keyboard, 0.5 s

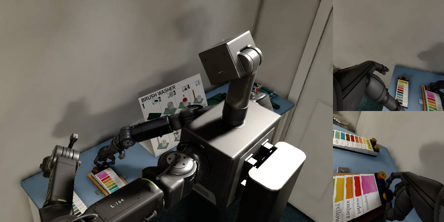R -187 1116 1113, 0 100 0, -99 0 12, 13, tips 5 21 91, 25 56 92, 5 37 59, -8 35 51, -18 34 46. L -276 826 805, 25 81 53, 97 -18 -18, 81, tips 12 11 103, 20 -89 104, 5 -90 106, -8 -34 55, -18 -33 50. Base. Camera 1157, 5 58 81, 100 -8 0

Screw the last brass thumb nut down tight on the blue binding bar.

R> x13 thumb 9 8 -2 index -6 -10 -3
